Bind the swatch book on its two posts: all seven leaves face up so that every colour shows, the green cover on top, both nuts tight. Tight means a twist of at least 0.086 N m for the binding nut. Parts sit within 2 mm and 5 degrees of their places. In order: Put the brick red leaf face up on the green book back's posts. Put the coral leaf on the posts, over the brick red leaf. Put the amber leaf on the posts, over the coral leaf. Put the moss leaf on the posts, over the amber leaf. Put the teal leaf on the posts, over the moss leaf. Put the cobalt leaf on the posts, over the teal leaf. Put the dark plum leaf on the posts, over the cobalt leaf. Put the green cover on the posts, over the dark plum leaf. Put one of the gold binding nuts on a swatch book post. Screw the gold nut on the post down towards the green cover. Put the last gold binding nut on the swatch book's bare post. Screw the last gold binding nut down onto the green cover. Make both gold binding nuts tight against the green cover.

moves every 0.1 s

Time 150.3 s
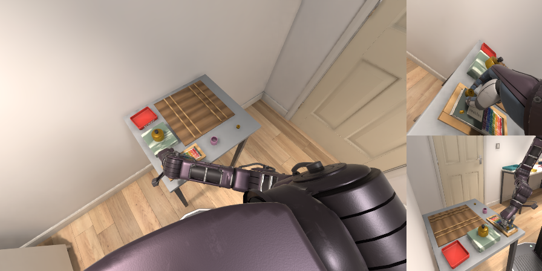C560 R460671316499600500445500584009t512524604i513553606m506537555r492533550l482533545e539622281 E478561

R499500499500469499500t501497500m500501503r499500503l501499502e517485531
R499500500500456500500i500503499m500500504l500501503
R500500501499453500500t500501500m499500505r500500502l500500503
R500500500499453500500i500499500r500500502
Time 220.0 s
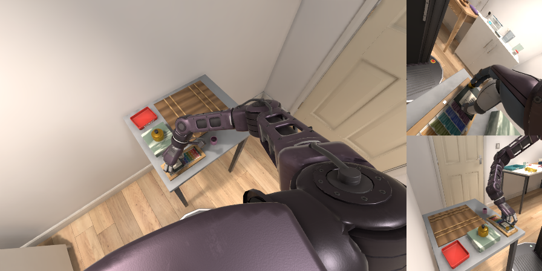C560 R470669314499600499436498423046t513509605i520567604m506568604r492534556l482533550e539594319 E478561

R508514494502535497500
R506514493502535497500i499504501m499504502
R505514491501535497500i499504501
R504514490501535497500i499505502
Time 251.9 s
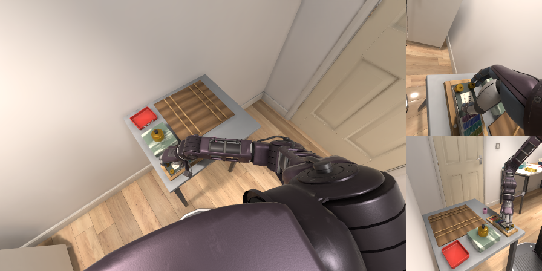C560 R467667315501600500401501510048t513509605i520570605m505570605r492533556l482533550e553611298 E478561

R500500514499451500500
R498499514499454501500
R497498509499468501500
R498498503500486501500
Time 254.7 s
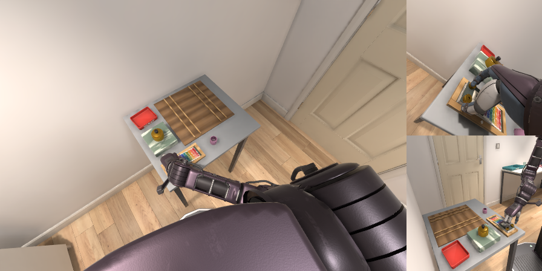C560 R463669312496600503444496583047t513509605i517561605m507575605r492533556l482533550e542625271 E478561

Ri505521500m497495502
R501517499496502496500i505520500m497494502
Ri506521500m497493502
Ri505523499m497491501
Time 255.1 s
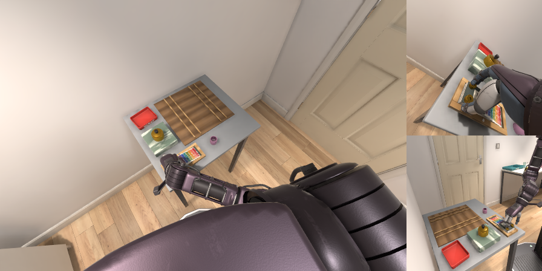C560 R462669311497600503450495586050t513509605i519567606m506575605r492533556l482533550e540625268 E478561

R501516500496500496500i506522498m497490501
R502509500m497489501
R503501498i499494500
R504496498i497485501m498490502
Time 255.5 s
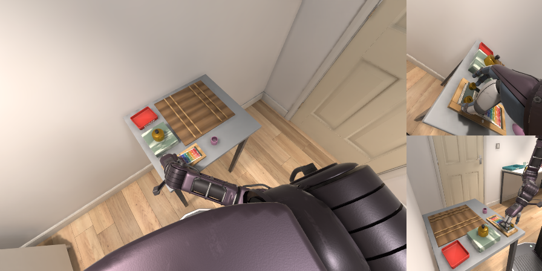C560 R463669310498600502449497586058t513509605i524585604m505573606r492533556l482533550e541625267 E478561

R503494499
Ri498492501m500497500
R499498500i499497500m502504499
Rm502506499
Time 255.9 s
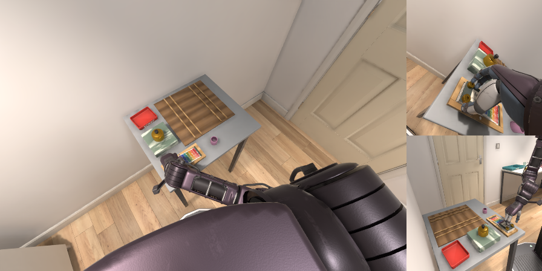C560 R464667309500600500450500586047t513509605i520570605m504566606r492533556l482533550e540625268 E478561

hold
hold
hold
R503500503500479500500
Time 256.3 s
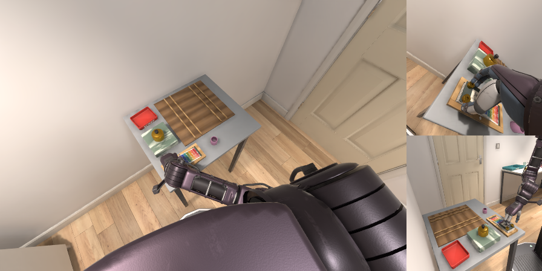C560 R464667309500600500447500585048t513509605i520570605m505570606r492533556l482533550e540625268 E478561

R506500507500458500500e535482550
R509501511500450500500e536472564
R508501512499449500500e524465565
R505500512499449500500
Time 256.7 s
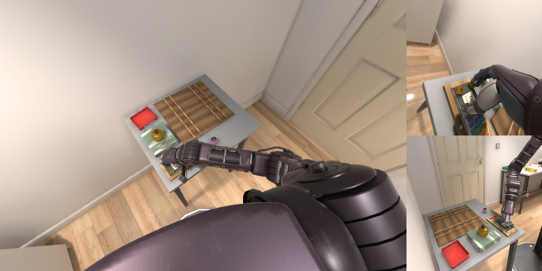C560 R466667313501600500407501536048t513509605i520570605m505570606r492533556l482533550e553615291 E478561

R502500513499450500500
R500500514499451500500e482467547
R498499514499453500500e473477533
R497498508499470501500e480489516
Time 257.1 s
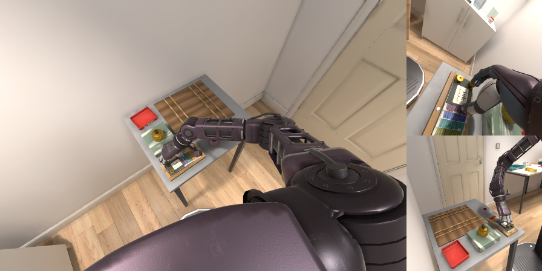C560 R467667319501600500408501460048t513509605i520570605m505570606r492533556l482533550e547601310 E478561

R498498502
hold
hold
hold
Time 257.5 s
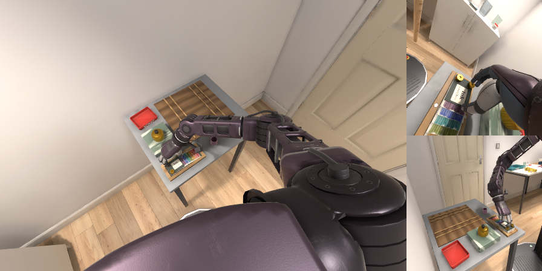C560 R467667319500600500410500456048t513509605i520570605m505570606r492533556l482533550e545600312 E478561

hold
R499504499
R499507499
R500510499
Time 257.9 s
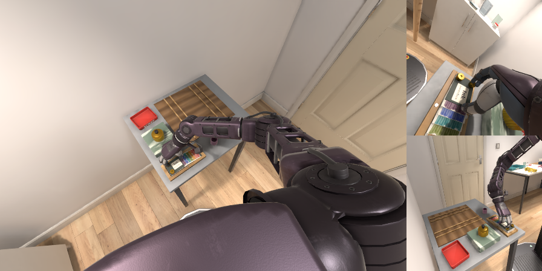C560 R467669319500600500410500456048t513509605i520570605m505569605r492533556l482533550e545601312 E478561

R500512499
R501514499
R502517499501502498500m500502501
R503518497501514497500i500500501m500503502
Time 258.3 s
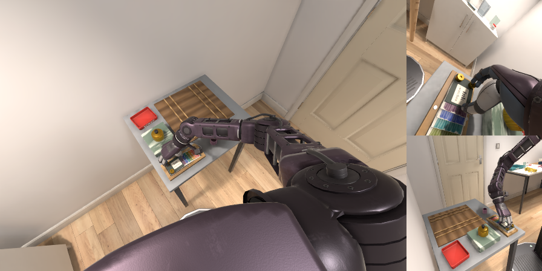C560 R465670320497600500408497460046t513509605i520568604m506567604r492533556l482533550e543602312 E478561

R505517494501526496500
R505517492500532496500i499501502m499504502
R504517491500533496500m499504503
R503517490500534495500i499503502m500505503
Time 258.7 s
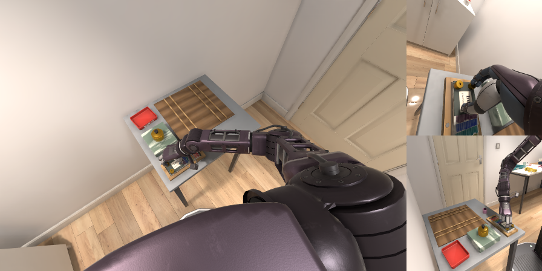C560 R466669317496600500400496499045t513509605i520565604m505568604r492533556l482533550e551606305 E478561

R502517490500534495500i500505502
R501517491499534495500i500507502m500505503
R500517491498534494500i501510502
R499517491498534494500i501512501
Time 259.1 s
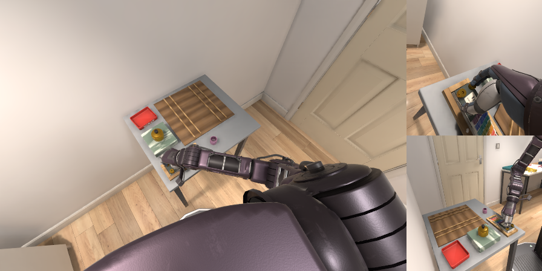C560 R465669313496600501415496552046t513509605i518563605m506572605r492533556l482533550e551618287 E478561

R497518492498534495500i502513501
R496518493497534495500m499500502
R495518494496532495500i503515501m499498502
R497518496496521495500i503516501
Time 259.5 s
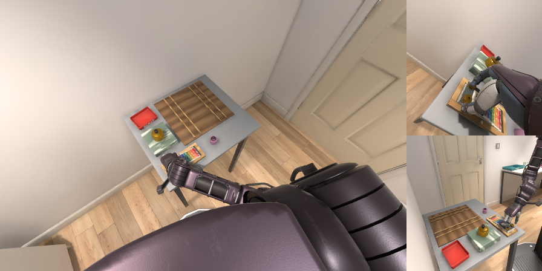C560 R463669312496600503444495583047t513509605i518561605m507575605r492533556l482533550e541625269 E478561

Ri504520500m497495502
Ri504522500m497494502
Ri505523499m497492501
R501516499i505524499m497491501
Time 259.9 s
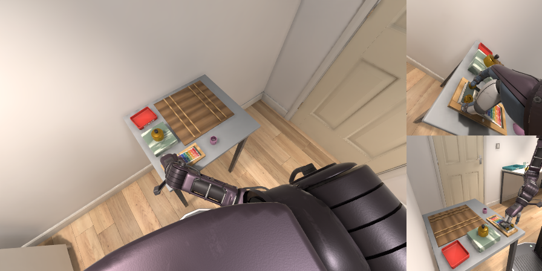C560 R462669311497600503450495586047t513509605i517562605m507576605r492533556l482533550e539626267 E478561

R501510499i506526499m496490501
R502502499i504513498m497489501
R503496498i499493501m497489502
R503494499i497487502
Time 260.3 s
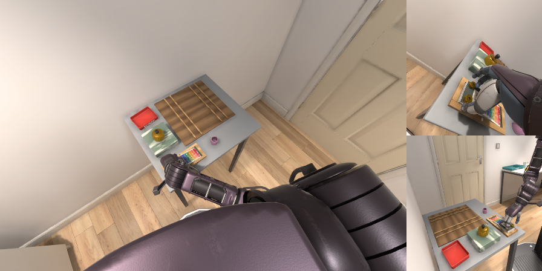C560 R464668309499600501450499586055t513509605i523584604m504568606r492533556l482533550e540625265 E478561

R501495500i497488502m500496500
Ri498492500m502504499
Ri499495499m502506499
Ri500497499
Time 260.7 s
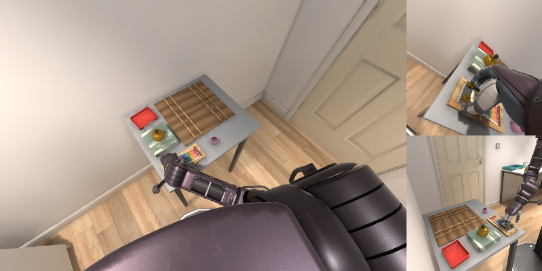C560 R464667309500600500450500586048t513509605i520570605m505568606r492533556l482533550e540625266 E478561

hold
R502500500500497500500
R505500501500492500500
R506500502500481500500
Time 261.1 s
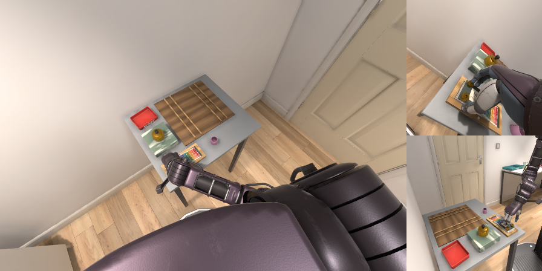C560 R465667310500600499445501584048t513509605i520570605m505570606r492533556l482533550e542625268 E478561

R505500502500469500500
R505500503500457500500
R506501502500449500500
R506501502499446500500
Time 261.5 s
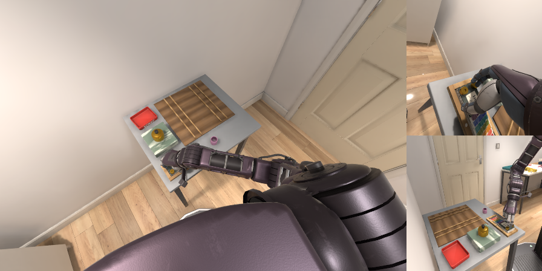C560 R467667310501600501408501538048t513509605i520570605m505570606r492533556l482533550e553617286 E478561

R507500503499447500500
R507499504499453501500
R506499503499460501500
R505499502499472500500
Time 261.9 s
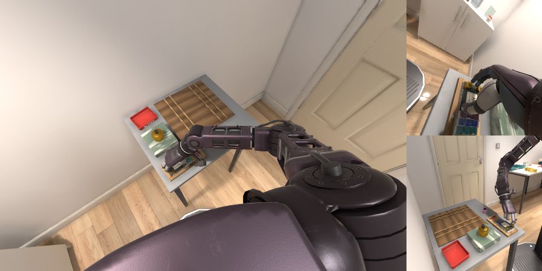C560 R471667311500600501406500465048t513509605i520570605m505570606r492533556l482533550e553603306 E478561

R505499501499483500500
hold
R501500500500498500500
hold
hold
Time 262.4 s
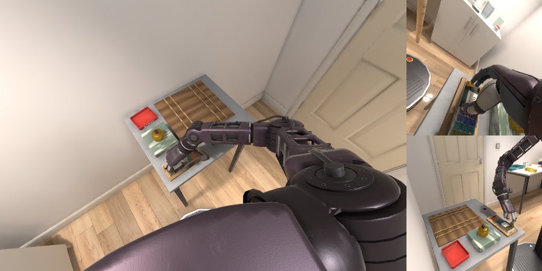C560 R472667312500600500410500456048t513509605i520570605m505570606r492533556l482533550e552602309 E478561

R500503498
R500507498
R500510498
R500511499
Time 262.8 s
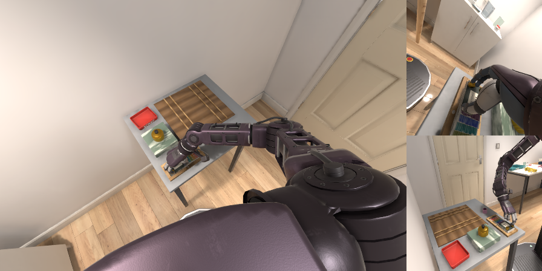C560 R472669312500600500410500456048t513509605i520570605m505569605r492533556l482533550e552602308 E478561

R501514500
R502516499500502498500
R503516497501514497500m500503502
R505516494501526496500i500503502
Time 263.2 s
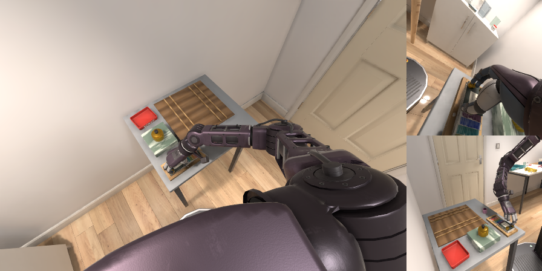C560 R471670312497600499407497464045t513509605i520567604m505567604r492533556l482533550e553604307 E478561

R505516492500532496500m500504502
R504516490500534496500i499505502m500505502
R503516490500534495500i499507502
R501516490500534495500m501504502
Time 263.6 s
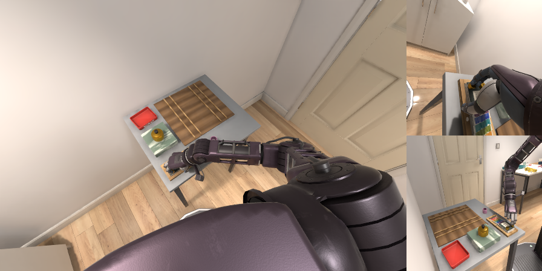C560 R471669308496600500401496511045t513509605i519564605m505570604r492533556l482533550e559611295 E478561

R500516490499534495500i500510501
R499517491499534495500i501513501m501502502
R498517491499534495500
R497516491498535495500i502515501m500500502
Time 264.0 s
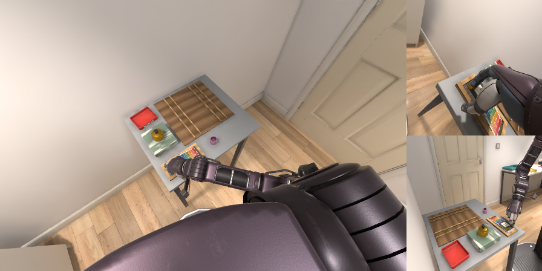C560 R470669306496600502415495552046t513509605i518562604m506573605r492533556l482533550e555621274 E478561

R495516492497535495500i503517501m499498502
R495516493496532495500i503518501m498496503
R497516496496520496500i503520501m498495503
Ri504520500m498493502
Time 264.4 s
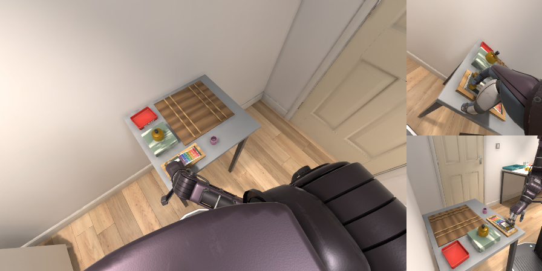C560 R468669303497600503448496585049t513509605i518564605m507576605r492533556l482533550e544626257 E478561

Ri504521499m497491502
R501517500i505520499m497490501
Ri506521498m497489501
Ri506522498m498488501
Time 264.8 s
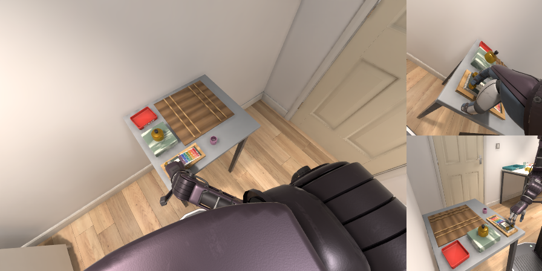C560 R468669303496600504450495586049t513509605i518565606m506576606r492533556l482533550e544626256 E478561

R501511500i506523498m498487501
R501503500i507524497m497486500
R502498499i500501500m498485500
R503495498i497488502
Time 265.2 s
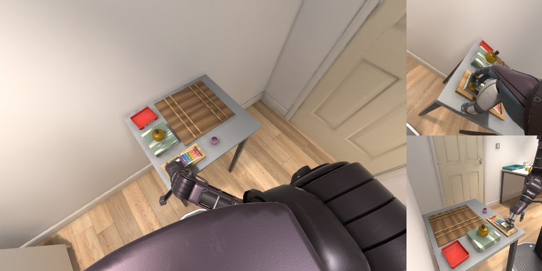C560 R469668302499600501449498586055t513509605i524587604m504567606r492533556l482533550e545626255 E478561

R502494498i496487502m500494499
Ri497490501m501506500
Ri499493500m501508500
Rm501508500
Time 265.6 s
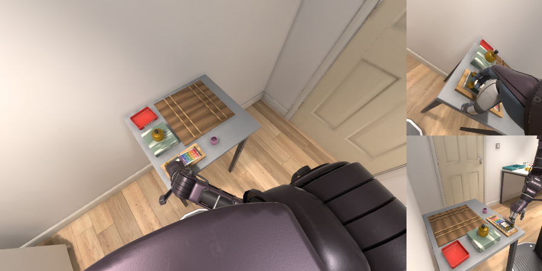C560 R470667302500600500450500586048t513509605i520573606m504566606r492533556l482533550e544626256 E478561

hold
hold
R501493502t500490500i500509500m500511500
R505485507499500502500t500481499i500519499m500520500
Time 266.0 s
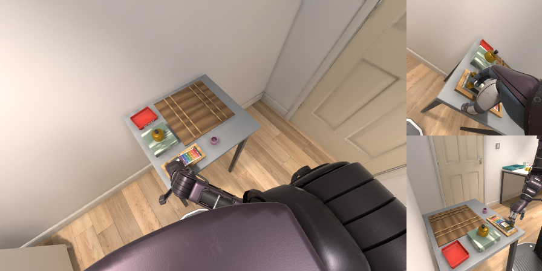C560 R470666302500600500450500586051t513507605i520571606m505571606r492533556l482533550e544626256 E478561

R514482515496499506500
R522481524494498510500t500489498
R530481532492497513500
R535481537490497515500
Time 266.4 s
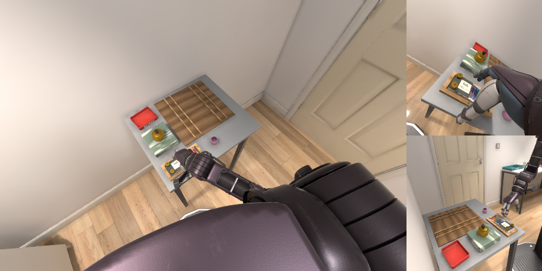C560 R479658311487599491447500585081t513490603i520588605m505589606r492533556l482533550e557622264 E478561

R536481538489497516500
R535481537488497517500
R534481537488496517500
R533481536488497516500
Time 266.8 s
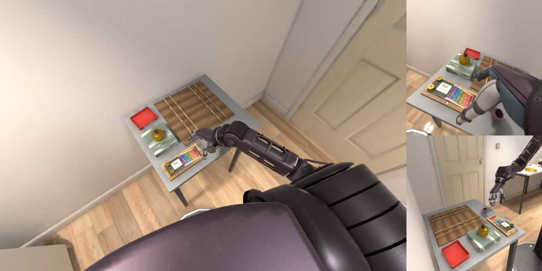C560 R494649327464590474442500582081t513490603i520588605m505589606r492533556l482533550e576609278 E478561

R529484531489498514500
R523487525491498512500
R516490518494499509500
R510493511497499505500
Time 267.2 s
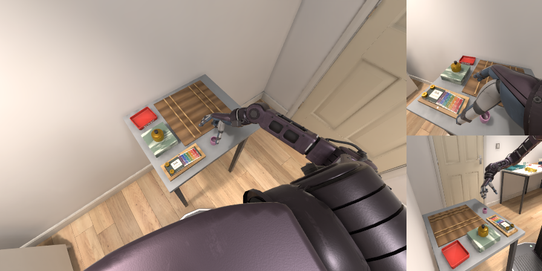C560 R504643338450578463440500580081t513490603i520588605m505589606r492533556l482533550e583600285 E478561

R505497505
R501499501499500501500
hold
hold
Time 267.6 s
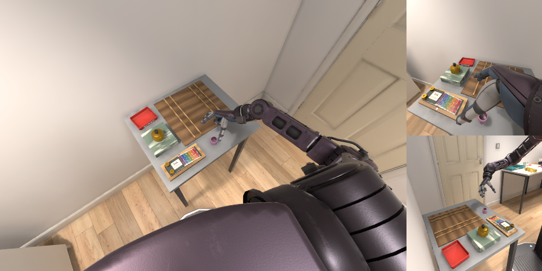C560 R506642339448577462440500580081t513490603i520588605m505589606r492533556l482533550e583599286 E478561

hold
hold
hold
hold
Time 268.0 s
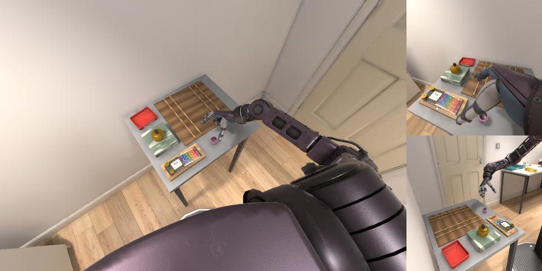C560 R506642339448577461440500580081t513490603i520588605m505589606r492533556l482533550e583599286 E478561

hold
hold
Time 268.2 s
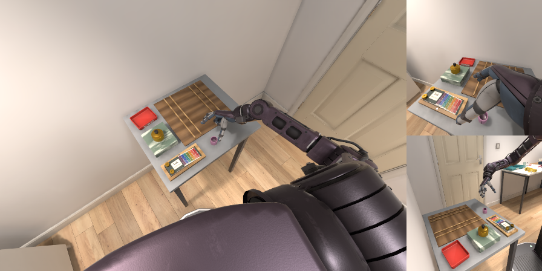C560 R506642339448577461440500580081t513490603i520588605m505589606r492533556l482533550e583599286 E478561

hold
hold
hold
hold
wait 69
done
